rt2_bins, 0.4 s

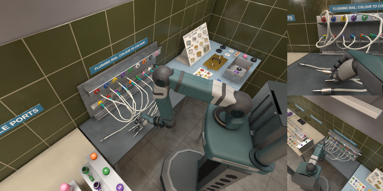R 527 5 54, 60 42 -68, 72 -66 22, 0, tips 13 38 124, 17 54 125, 7 43 69. Base. Camera 335 516 983, 18 -63 -75, -96 -28 1

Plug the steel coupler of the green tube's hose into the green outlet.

0 96 112 128 145 139 110 254 128 128 128 128 128 128 128 129 127 128 128 128
